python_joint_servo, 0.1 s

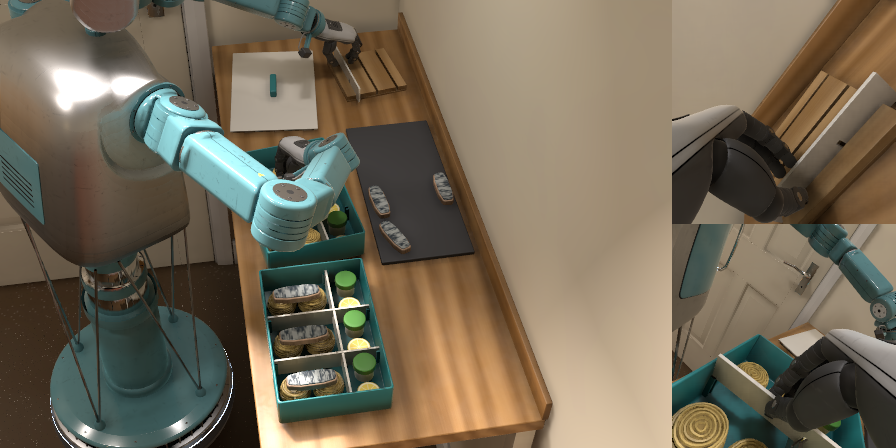R joints 70 98 -83 130 134 -46 -64, 296 -262 73, -12 30 -95, 33 91 24, 0, tips 16 40 124, 21 52 124, 4 51 125. L joints 97 -2 -110 51 59 -43 46, 694 -17 43, 21 14 -97, -90 43 -13, 22, tips 15 -28 124, 21 -65 125, 4 -65 125. Torso joints 275. Base. Camera -600 -1376 1386, 48 51 -71, 73 -68 0
right.servo_j([1.225, 1.703, -1.445, 2.265, 2.340, -0.804, -1.119])
right.gripper.move(0.000)
right.move_thumb(0.016, 0.040, 0.124)
right.move_index(0.021, 0.052, 0.124)
right.move_middle(0.004, 0.051, 0.125)
left.servo_j([1.690, -0.028, -1.915, 0.886, 1.038, -0.752, 0.796])
left.gripper.move(0.022)
left.move_thumb(0.015, -0.028, 0.124)
left.move_index(0.021, -0.065, 0.125)
left.move_middle(0.004, -0.065, 0.125)
torso.move(0.275)
base.move(0.000, 0.000, 0.000)

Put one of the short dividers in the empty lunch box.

right.servo_j([1.226, 1.629, -1.349, 2.300, 2.098, -0.888, -0.778])
right.move_thumb(0.020, 0.087, 0.093)
right.move_index(0.019, 0.022, 0.105)
right.move_middle(0.005, 0.029, 0.109)
left.move_middle(0.004, -0.066, 0.125)
